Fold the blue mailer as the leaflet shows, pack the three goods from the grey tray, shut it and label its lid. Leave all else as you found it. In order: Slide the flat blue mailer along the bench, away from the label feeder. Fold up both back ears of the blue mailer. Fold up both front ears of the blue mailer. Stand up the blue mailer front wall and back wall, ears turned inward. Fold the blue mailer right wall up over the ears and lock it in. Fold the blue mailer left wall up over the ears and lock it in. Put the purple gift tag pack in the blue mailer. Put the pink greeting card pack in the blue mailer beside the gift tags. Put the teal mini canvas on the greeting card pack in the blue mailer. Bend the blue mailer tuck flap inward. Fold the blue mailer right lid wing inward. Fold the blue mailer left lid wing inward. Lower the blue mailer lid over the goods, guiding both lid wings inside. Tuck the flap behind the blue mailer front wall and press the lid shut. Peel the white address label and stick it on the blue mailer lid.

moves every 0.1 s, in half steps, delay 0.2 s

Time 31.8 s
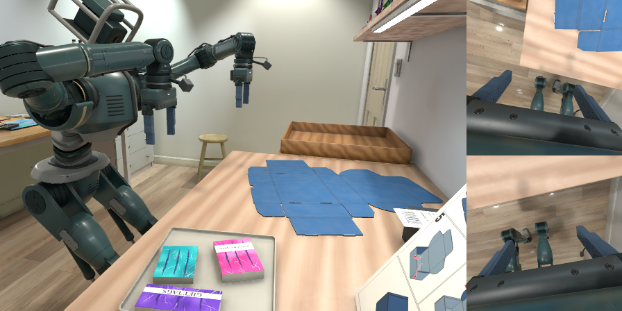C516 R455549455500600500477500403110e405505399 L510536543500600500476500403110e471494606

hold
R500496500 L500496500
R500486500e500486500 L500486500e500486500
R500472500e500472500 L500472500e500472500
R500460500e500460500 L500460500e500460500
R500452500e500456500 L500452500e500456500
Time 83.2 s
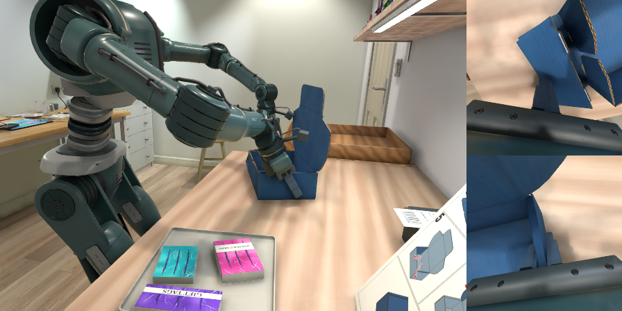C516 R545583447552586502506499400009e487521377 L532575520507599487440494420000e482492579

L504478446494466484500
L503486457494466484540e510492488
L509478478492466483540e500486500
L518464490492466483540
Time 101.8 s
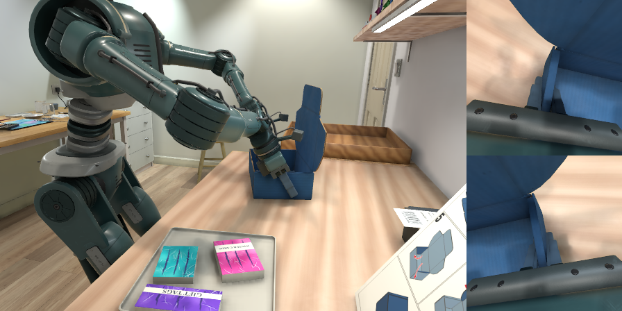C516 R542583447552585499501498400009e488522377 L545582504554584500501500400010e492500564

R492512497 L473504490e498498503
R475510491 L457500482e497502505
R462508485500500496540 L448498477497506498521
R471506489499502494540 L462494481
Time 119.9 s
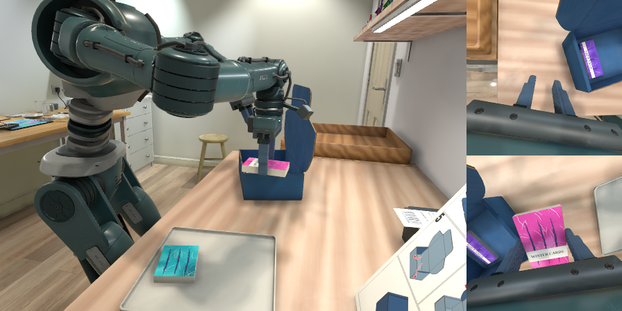C516 R522560435500600498478498403069e489507371 L521554528542589482455503411030e458482597

R520504610500472500500e545504597
R517530593500476500500e531514586
R513560570503482499500e515528566
R507590538503490499500e500540540
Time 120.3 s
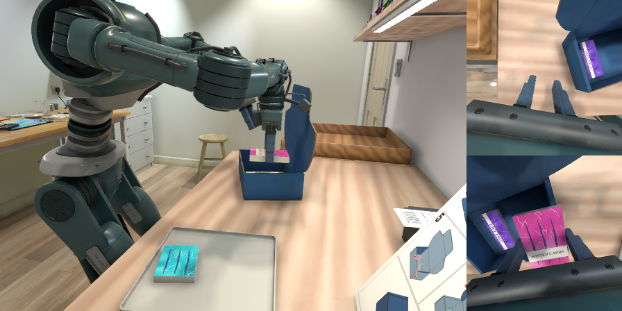C516 R526561458500600498499498400069e499508390 L521554528542589482455503411030e458482597

R502602511
R500586500
R499558497
R501532498
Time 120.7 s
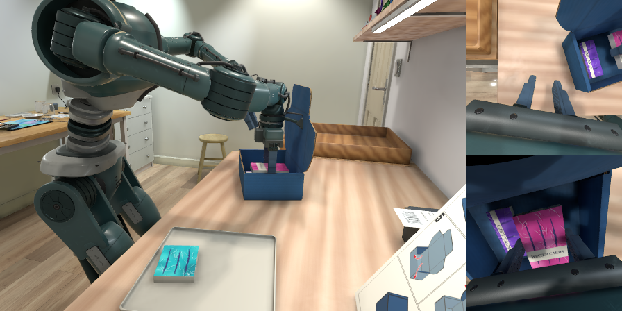C516 R527579465500600499506499400069e497516396 L521554528542589482455503411030e458482597

R498520499
R500510500
hold
hold
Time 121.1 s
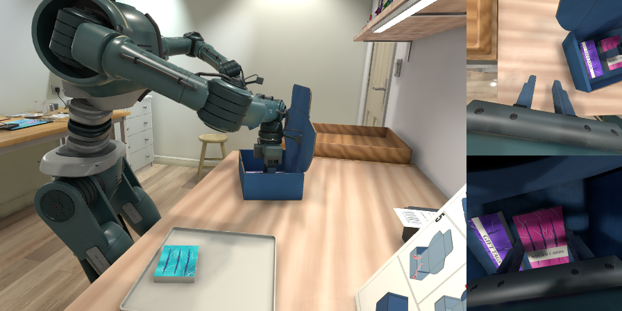C516 R527585466501600499506499400069e497519397 L521554528542589482455503411030e458482597

R500500500500500500500
hold
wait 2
R500500500500500500510
R500500500500500500509
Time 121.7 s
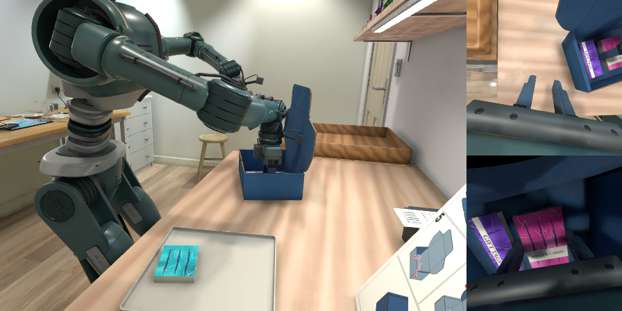C516 R527586466501600500506500400069e497519397 L521554528542589482455503411030e458482597

hold
hold
R500494500
R499476497497500501500
R499450497
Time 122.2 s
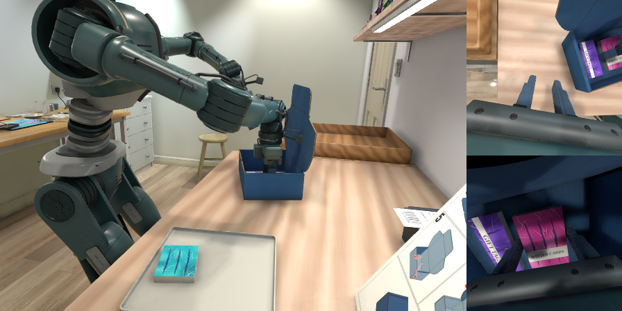C516 R527585466501600500506500400078e497519397 L521554528542589482455503411030e458482597

R500420500
R497404493500502500500
R491404473500508500500
R480426449500514500500e493462444
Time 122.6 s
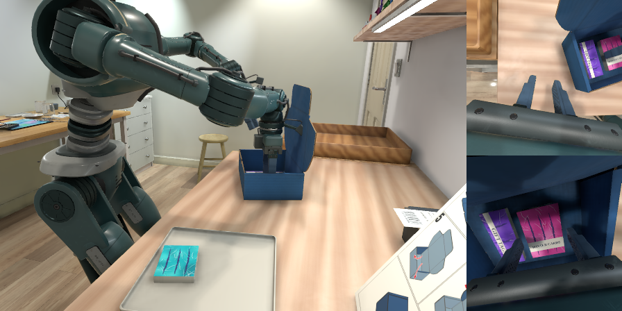C516 R527573465501600499506499400078e498512395 L521554528542589482455503411030e458482597

R469460421500522500500
R462488403499528502500
R459502396499532502500
R461502397500532500500
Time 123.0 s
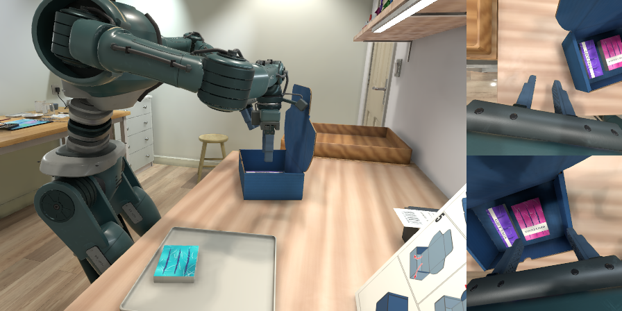C516 R523560453501600499493499400078e494508379 L521554528542589481455503411030e458482597

R461502397500532500500
R460502399499532502500
R457506407499534502500
R456508416500536500500
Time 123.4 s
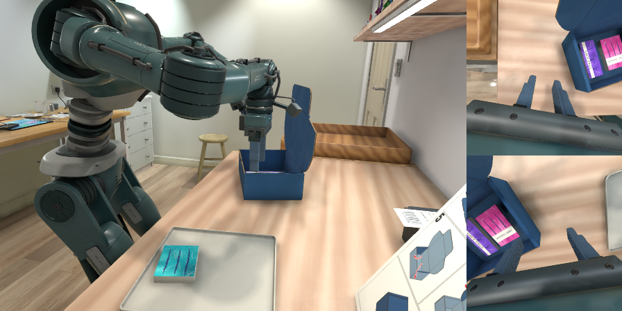C516 R515560431501600499470499405078e480507360 L521554528542589481455503411030e458482597

R457512426500538500500
R457512433500538500500
R458512435500538500500
R457512437499538502500
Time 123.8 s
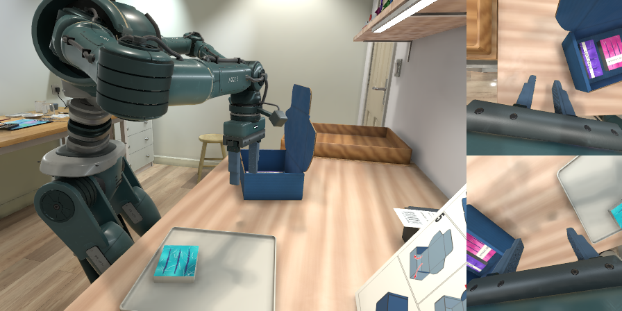C516 R506562413501600499446499416078e465505347 L521554528542589481455503411030e458482597

R457512437499536502500
R457512437500536500500
R458512435500538500500
R460512437500538500500
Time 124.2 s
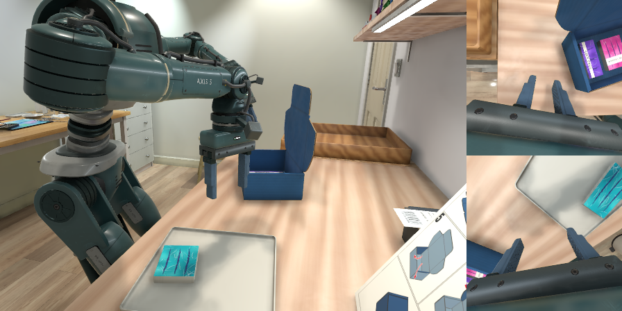C516 R497565400500600499425499434078e449500339 L521554528542589482455503411030e458482597

R460514437500538500500
R457514437500538500500
R457512437498538499500
R459512438498538499500
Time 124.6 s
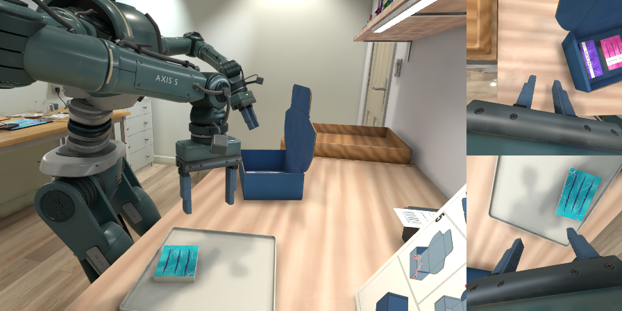C516 R488568386500600499410500457078e433492336 L521554528542589482455503411030e458482597

R460514439500538500500
R467518448500536500500
R478526467500530500500e477492502
R491526485500522500500
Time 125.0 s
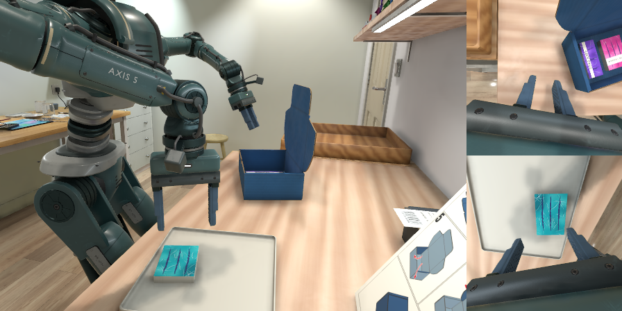C516 R480571373500600499401500484078e421484336 L521554528542589482455503411030e458482597

R499514494500512500500
hold
hold
R502520501
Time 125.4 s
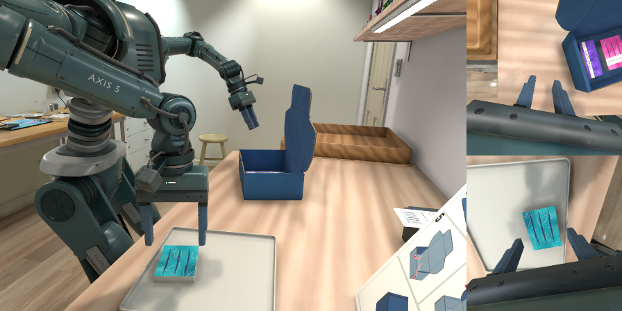C516 R478575370500600498400500497078e420484336 L521554528542589482455503411030e458482597

R503540502
R503548502
R502540501502500501496
R500524500
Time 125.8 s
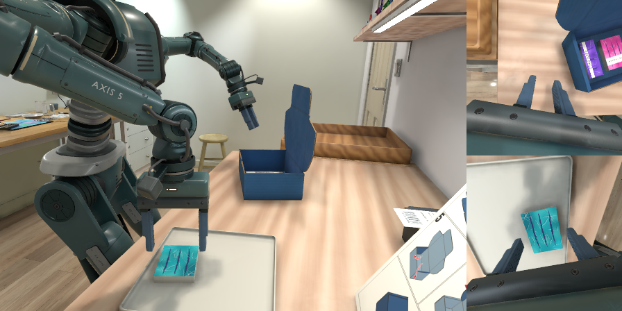C516 R478580370500600498400500497078e424487335 L521554528542589482455503411030e458482597

R500512500501500498496
hold
R501504498498500499496
hold
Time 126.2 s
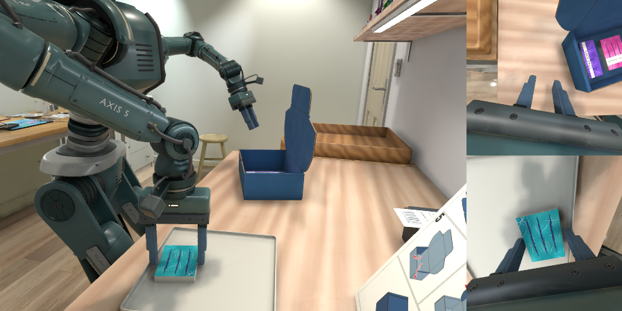C516 R478584370500600499400500497071e425488335 L521554528542589482455503411030e458482597

R503504499501500498496
hold
R501504498499500497496
hold
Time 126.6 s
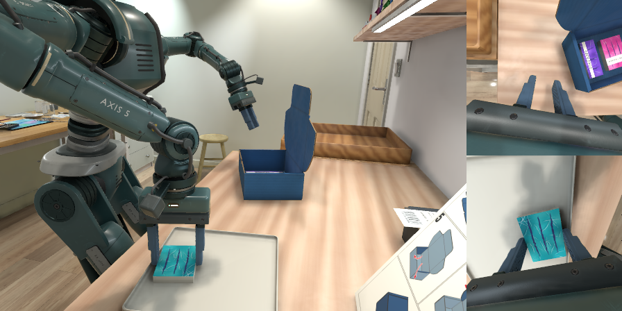C516 R478584370499600499400499497064e425488335 L521554528542589482455503411030e458482597

hold
R501484498499496497500
R503460502499492497500
R509436515500482500500
